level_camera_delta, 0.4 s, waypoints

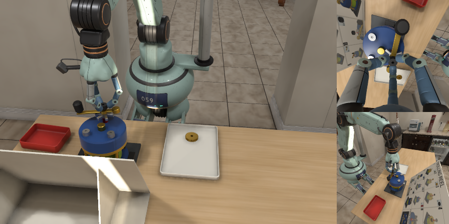R -179 471 723, -1 100 0, 39 0 92, 17, tips 0 -16 146, 14 7 146, -15 9 146. Base. Camera 661, 0 57 82, 100 0 0

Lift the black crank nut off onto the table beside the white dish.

R500491500500500500485t500509496i488495495m511493495
